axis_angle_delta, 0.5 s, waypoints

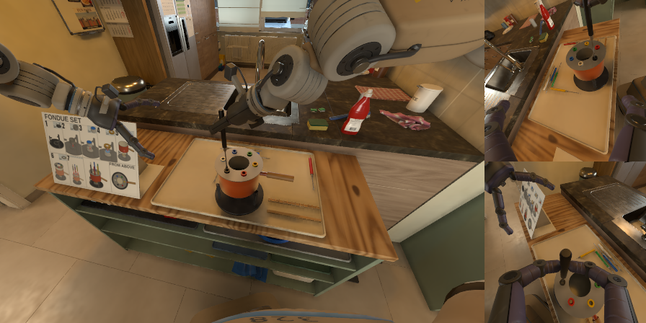R 485 -55 351, 62 44 -65, 58 -82 0, 8, tips 0 -13 129, 0 11 130. L 566 125 318, 17 -76 -63, -93 8 -35, 126, tips 0 92 134, 0 -92 135. Base. Head -13 44. Camera 101 -19 588, 70 -17 -69, -23 -97 0

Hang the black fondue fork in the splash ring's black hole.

right position: -0.2 0.0 -4.1; rotation: -0.31 -0.95 0.00 0.9; gripper: 0.0; thumb: 0.0 0.6 -0.3; index: 0.0 -1.0 -0.6
left position: 0.0 0.0 0.0; index: 0.0 0.0 0.0
base: 0.0 0.0 0.0
